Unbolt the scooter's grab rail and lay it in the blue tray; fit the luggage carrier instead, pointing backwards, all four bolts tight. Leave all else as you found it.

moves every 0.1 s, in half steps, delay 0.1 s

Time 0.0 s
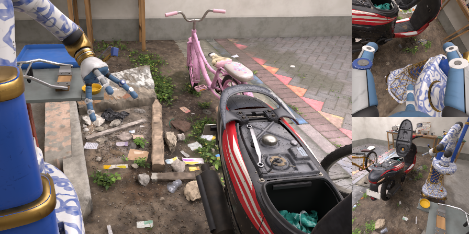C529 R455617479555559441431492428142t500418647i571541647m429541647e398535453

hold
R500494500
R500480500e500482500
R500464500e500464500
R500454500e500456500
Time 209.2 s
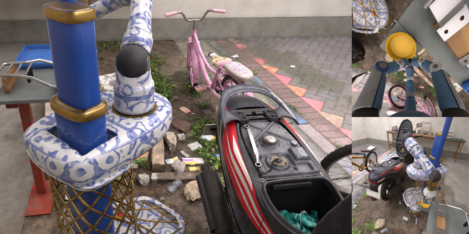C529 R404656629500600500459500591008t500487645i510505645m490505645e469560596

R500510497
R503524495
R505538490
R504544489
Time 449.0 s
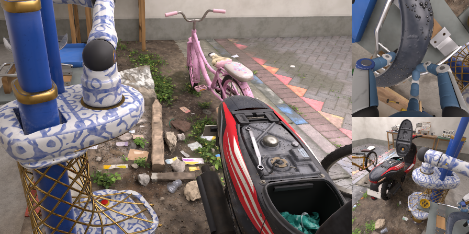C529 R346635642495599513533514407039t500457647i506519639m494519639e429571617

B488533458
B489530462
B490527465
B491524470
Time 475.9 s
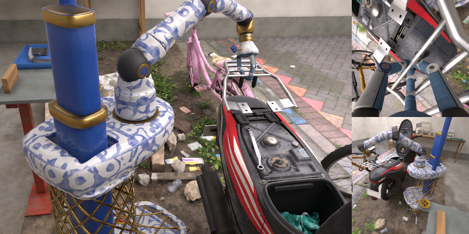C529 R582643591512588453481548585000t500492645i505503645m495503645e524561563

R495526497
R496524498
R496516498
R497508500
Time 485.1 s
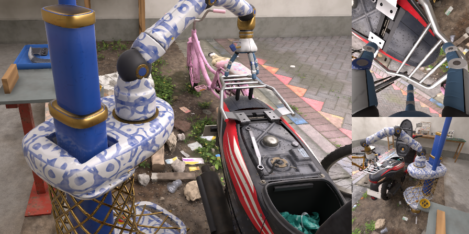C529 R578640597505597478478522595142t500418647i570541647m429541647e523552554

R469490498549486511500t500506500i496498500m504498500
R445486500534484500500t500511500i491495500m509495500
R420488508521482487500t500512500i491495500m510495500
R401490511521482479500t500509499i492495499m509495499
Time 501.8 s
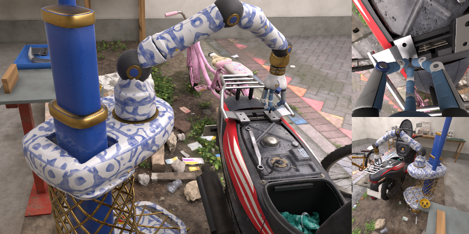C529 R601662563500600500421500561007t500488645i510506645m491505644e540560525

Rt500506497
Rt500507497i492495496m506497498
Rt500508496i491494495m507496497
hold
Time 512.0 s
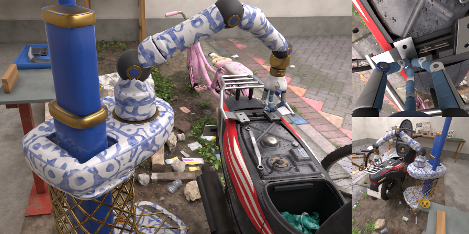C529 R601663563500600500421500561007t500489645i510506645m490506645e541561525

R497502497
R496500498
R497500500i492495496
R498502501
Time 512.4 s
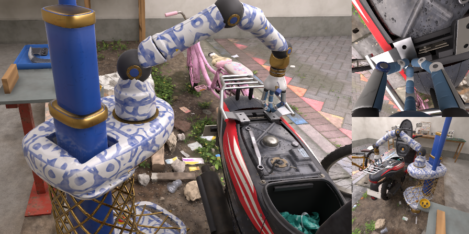C529 R601663563500600500421500561007t500489646i509505645m489505645e541561525

hold
R500504500
hold
R496502501
R494500502
R493500501
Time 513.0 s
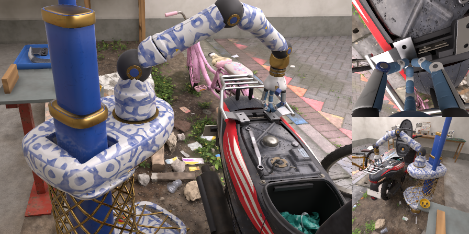C529 R600663563500600500421500561007t500488646i509505645m489505645e540561525

R493498504
R498498504
R500500503
hold
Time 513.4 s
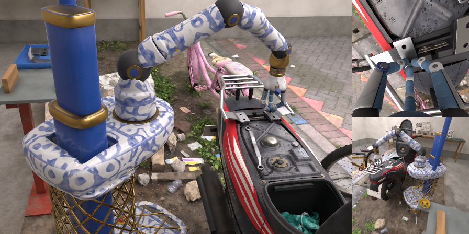C529 R600663563500600500421500561007t500488646i509505645m489504645e541561525

R500502503
R500504503t500512493i493496496m510497495
hold
R495502504
R494500508
R498500504
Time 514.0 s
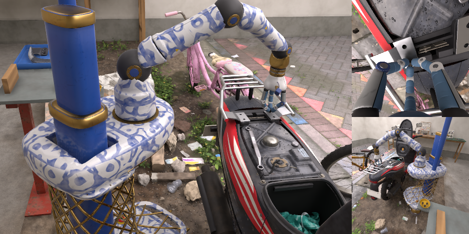C529 R601663563500600500421500561007t500488646i510505645m489505645e541561526

R501500502
hold
R500502503
R500504503
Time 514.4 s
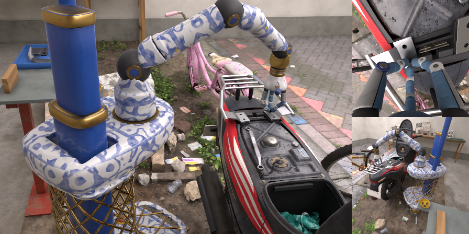C529 R601663563500600500421500561007t500488645i510506645m490506645e541561526

hold
R495502504
R497500508
R501500504
hold
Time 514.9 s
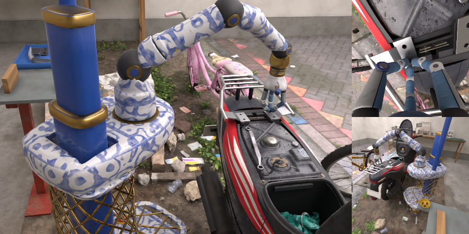C529 R601663563500600500421500561007t500488645i511505645m490505645e541561526

R500502503
R500504503
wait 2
R500502506
R500500506
R500500503
R498502501t500510494i491495495m508495495
R498504501
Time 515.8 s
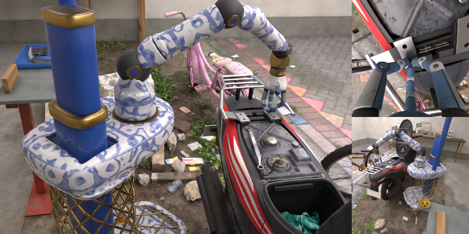C529 R601663563500600500421500561007t500489645i511505645m490506645e541561526

hold
R500504503
R502500506
R501500504
R500502503
R500502500
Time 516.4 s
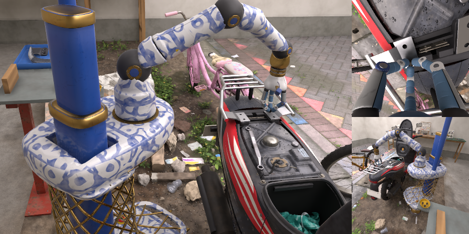C529 R601663563500600500421500561007t500489645i511506645m490506645e541561526

R500504500
hold
R500504503
R503500503
R501500502
R501502502
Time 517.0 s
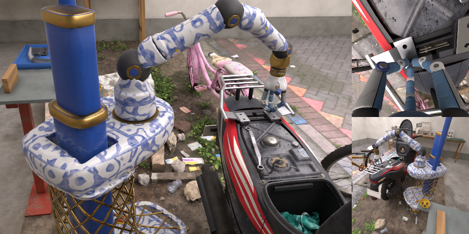C529 R601663563500600500421500561007t500489645i511506645m490506645e541561526

R500504500
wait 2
R503502500
R504502502
R505500503
R505498503
R502498499
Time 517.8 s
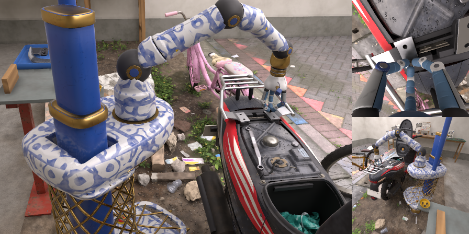C529 R601663563500600500421500561008t500490644i511507645m491507645e541562526

R499500498
R500502500t500508496i489494495m508493495
hold
R500504500t500507497i491495496m507494496
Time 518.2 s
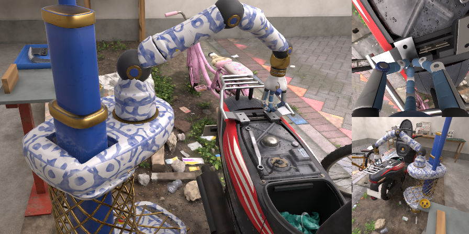C529 R601663563500600500421500561007t500490644i511506645m490506645e541561526

Rt500509496i490494495m509493495
R502506499
hold
R500504500
hold
R500502500
R503500497
hold
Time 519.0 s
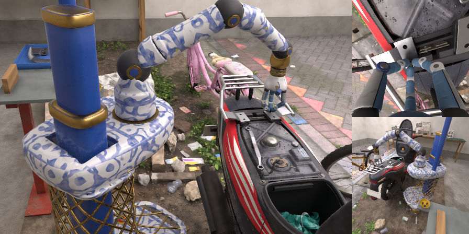C529 R601663563500600500421500561007t500490645i511507645m490506645e541561525

R502498499
R500496497
R502498496
R500500497
R499502498
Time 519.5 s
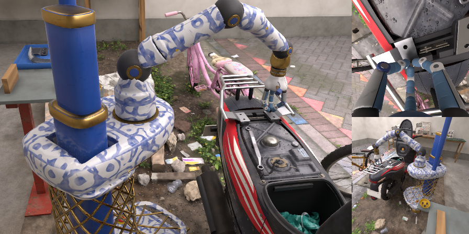C529 R601663562500600500421500561007t500490645i510507646m489507646e541561525

R499504498t500507496i490493494m511493493
hold
R500504497
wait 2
R500510497500546500500
R500516497500594500500
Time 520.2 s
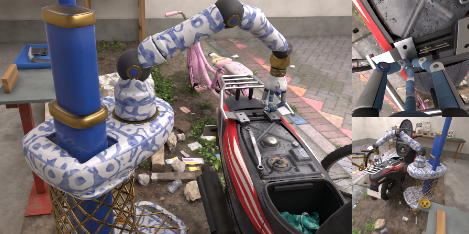C529 R601663562500600500424500564007t500490645i510507645m490507645e541561526

R500518497498610501500
R500516497498610501500i489494494
R500516497498612501500
R500516497498612501500
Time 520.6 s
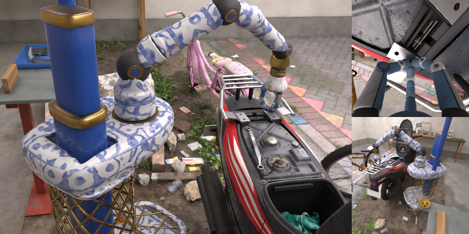C529 R601663562500600501493499600007t500490645i510506644m490507644e539559532

R500516497498614501500
R500516497497614500500
R500516497496612501500
R503516497498612501500
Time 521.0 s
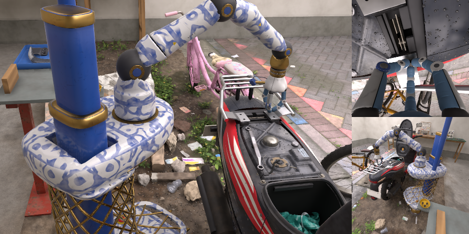C529 R601663562501600501570499572007t500490645i511505644m491506644e536559538

R502516496498612501500
R500516497498612501500
R500516497497612500500
R500516497497612500500
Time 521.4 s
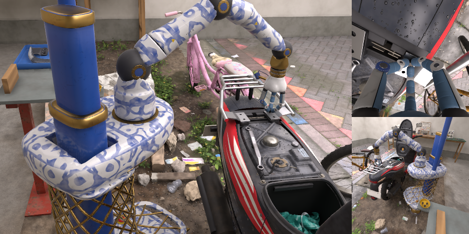C529 R601663562501600501599499486007t500488645i511504644m491505644e534559545

R502516496498610501500
R502516496498612501500
R502516496498614501500
R500516497498614501500
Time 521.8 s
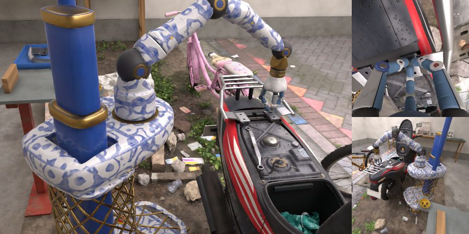C529 R601663562501600501557500417007t500488645i511503644m491504644e532560551

R500516497498612501500
R502516499498610501500
R503514497498612501500
R502510496497612500500
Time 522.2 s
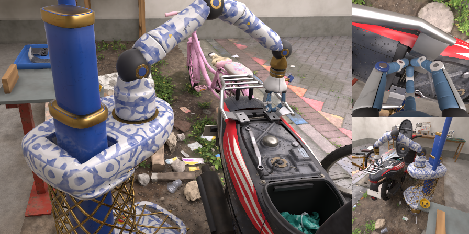C529 R601663562500600501487501401007t500488645i510504644m490504644e530563556

R502508496497612500500
R502508496498606501500
R502508496498566501500
hold
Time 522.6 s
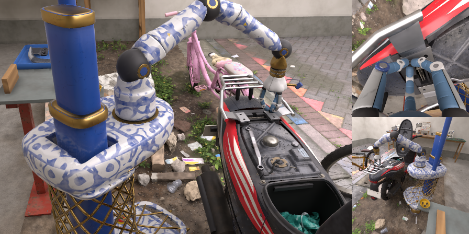C529 R601663562500600501422500437007t500488645i509505644m489504644e528565561

Ri491494495m512496495
hold
R500508497500494500500
R500510497500456500500
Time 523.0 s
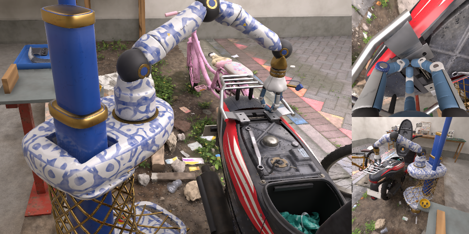C529 R601663562500600501420500440007t500488645i509505644m489504644e528565561

R500514497500414500500t500508496i491492494m512497494
R500516497500392500500
R499516496500388500500
R499518496500386500500
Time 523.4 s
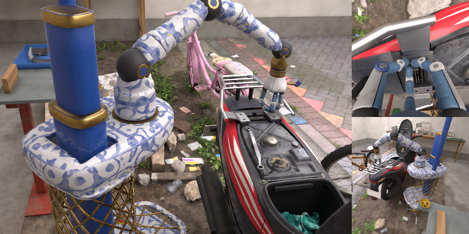C529 R601663562500600501470501405007t500488645i509504644m489503644e530563556

R499520496500388500500i490495495m511497495
R500522494498390501500
R502522493498388501500
R502524496500388503500
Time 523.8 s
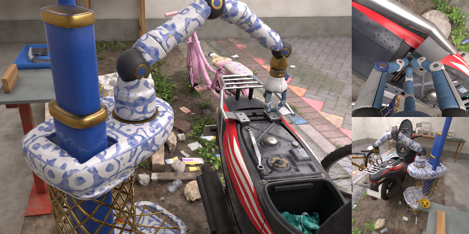C529 R601663562501600500551500414007t500487645i509504644m489503643e532561551

R503524497500388503500
R502526499500388503500
R499526498498388501500
R497528497500388500500
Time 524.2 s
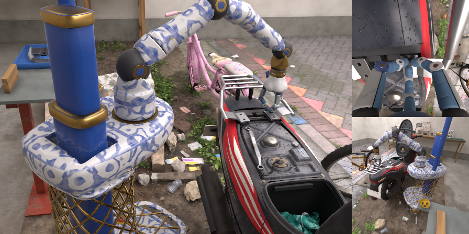C529 R601663563500600500598500479007t500487645i510504643m489503643e534560545

R499528496501386502500
R498528494500388503500
R499528493498388501500
R500528494498388501500
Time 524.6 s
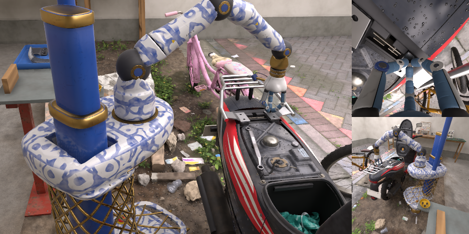C529 R601663563501600501581499558007t500488645i510505643m490504643e536559538

R500528494498394501500
R500528494498434501500
hold
hold
